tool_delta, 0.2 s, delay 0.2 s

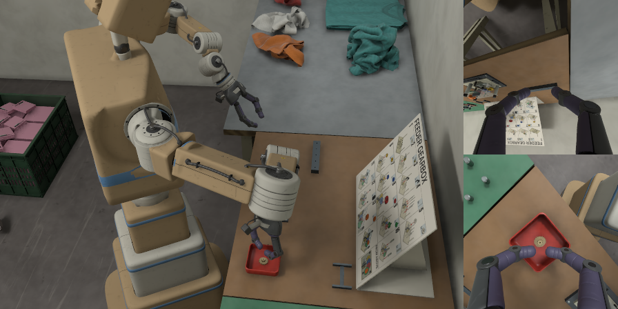R 8 1152 896, -14 98 -11, -59 0 81, 13, tips 0 -15 130, 0 15 131. L 12 1088 1395, 58 76 -28, 43 0 90, 35, tips 0 26 146, 0 -25 147. Base. Camera 1196, -4 66 75, 100 7 0

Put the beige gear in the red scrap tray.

R538524458510516464522t500489501i500511500 L500501500500500500499t500500500i500500500 B500500500
